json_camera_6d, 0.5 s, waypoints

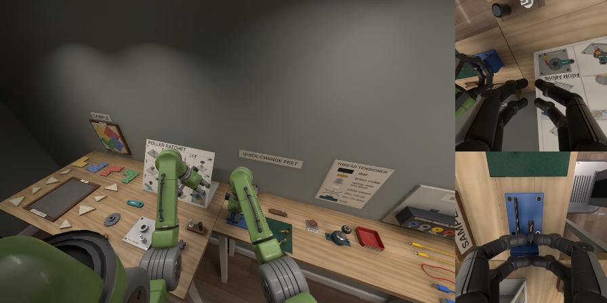R 31 300 717, -8 79 60, -30 56 -78, 7, tips 18 -12 131, 18 11 131, -18 6 129, -18 -6 129. L -118 174 713, 33 56 76, -80 -26 53, 10, tips 18 13 147, 18 -13 147, -18 -13 146, -18 13 147. Base. Camera 715, 0 -81 -59
{"right": {"position": [0.031, 0.300, 0.717], "rotation": [0.952, 0.241, -0.190, -0.296, 0.558, -0.775], "gripper": 0.007, "thumb": [0.018, -0.012, 0.131], "index": [0.018, 0.011, 0.131], "middle": [-0.018, 0.006, 0.129], "ring": [-0.018, -0.006, 0.129]}, "left": {"position": [-0.118, 0.174, 0.713], "rotation": [-0.497, 0.787, -0.365, -0.804, -0.260, 0.535], "gripper": 0.010, "thumb": [0.018, 0.013, 0.147], "index": [0.018, -0.013, 0.147], "middle": [-0.018, -0.013, 0.146], "ring": [-0.018, 0.013, 0.147]}, "base": [0.000, 0.000, 0.000]}

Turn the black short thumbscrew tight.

{"right": {"position": [0.040, 0.295, 0.727], "rotation": [0.446, 0.594, -0.669, -0.894, 0.262, -0.364], "gripper": 0.000, "thumb": [0.018, -0.009, 0.129], "index": [0.018, 0.006, 0.128], "middle": [-0.018, 0.003, 0.128], "ring": [-0.018, -0.004, 0.128]}, "left": {"position": [-0.118, 0.174, 0.712], "rotation": [-0.495, 0.791, -0.361, -0.804, -0.258, 0.537], "gripper": 0.011, "thumb": [0.018, 0.013, 0.147], "index": [0.018, -0.013, 0.147], "middle": [-0.018, -0.013, 0.147], "ring": [-0.018, 0.013, 0.147]}, "base": [0.000, -0.001, 0.000]}
